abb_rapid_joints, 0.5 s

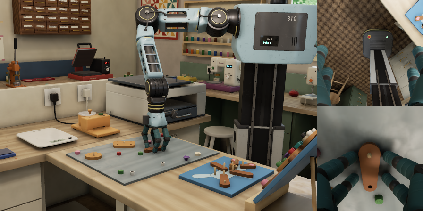R joints 24 95 -75 110 -106 41 167, 270 -464 23, 0 0 -100, 82 58 0, 33, tips 19 -24 131, 19 25 131, -19 26 131, -19 -25 131. L joints 110 39 -83 109 -69 103 -16, 396 112 414, 0 0 -100, 0 -100 0, 112, tips 19 66 131, 19 -66 131, -19 -66 131, -19 66 131. Torso joints 868. Base. Camera 1587 -415 455, -98 -3 -21, -3 100 2
T_ROB_R: MoveAbsJ [24.1,95.3,-74.7,109.6,-106.0,41.1,167.3], vmax, fine, tool0;
T_ROB_R: g_MoveTo 33.4;
T_ROB_R: Set_thumb [18.6,-24.5,130.9];
T_ROB_R: Set_index [18.6,25.1,131.0];
T_ROB_R: Set_middle [-18.6,25.7,131.2];
T_ROB_R: Set_ring [-18.6,-25.0,131.1];
T_ROB_L: MoveAbsJ [109.8,39.3,-83.0,109.4,-68.6,102.7,-16.4], vmax, fine, tool0;
T_ROB_L: g_MoveTo 111.7;
T_ROB_L: Set_thumb [18.6,66.1,131.0];
T_ROB_L: Set_index [18.6,-66.1,131.0];
T_ROB_L: Set_middle [-18.6,-66.1,131.0];
T_ROB_L: Set_ring [-18.6,66.2,131.0];
Set_torso [868.3];
Set_base [0.0,0.0,0.0];

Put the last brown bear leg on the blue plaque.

T_ROB_R: MoveAbsJ [24.1,95.4,-74.7,109.6,-105.8,41.2,167.2], vmax, fine, tool0;
T_ROB_R: g_MoveTo 10.5;
T_ROB_R: Set_thumb [18.6,-15.7,129.1];
T_ROB_R: Set_index [18.6,12.4,127.9];
T_ROB_R: Set_middle [-18.6,10.9,127.8];
T_ROB_R: Set_ring [-18.6,-12.3,128.0];
T_ROB_L: MoveAbsJ [109.8,39.3,-83.0,109.5,-68.6,102.8,-16.4], vmax, fine, tool0;
